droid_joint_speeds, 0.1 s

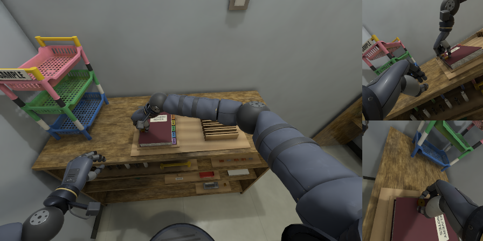R joints 72 8 -89 71 68 -46 8, 580 111 62, 0 0 -100, 53 85 1, 9, tips 12 31 125, 18 64 126, 7 45 69, -10 42 62, -22 41 56. L joints -7 78 -45 140 -41 -52 107, 406 248 102, 55 -14 -82, -83 4 -56, 8, tips 15 -35 124, 21 -58 126, 4 -58 125, -12 -59 122, -28 -61 109. Torso joints 702. Base. Head -8 48. Camera 128 -10 611, 66 -9 -75, -13 -99 0

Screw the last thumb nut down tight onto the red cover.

[0.00, 0.00, 0.00, 0.00, 0.00, 0.00, 0.01, 1.00, -0.013, -0.085, 0.020, -0.019, 0.083, 0.025, 0.000, 0.000, 0.000, 0.000, 0.000, 0.000, 0.000, 0.000, 0.000, 0.00, 0.00, 0.00, 0.00, -0.01, 0.00, 0.01, 0.92, 0.000, 0.000, 0.000, 0.000, 0.000, 0.000, 0.000, 0.000, 0.000, 0.000, 0.000, 0.000, 0.000, 0.000, 0.000, 0.000, 0.000, 0.000, 0.00, 0.00, 0.00]
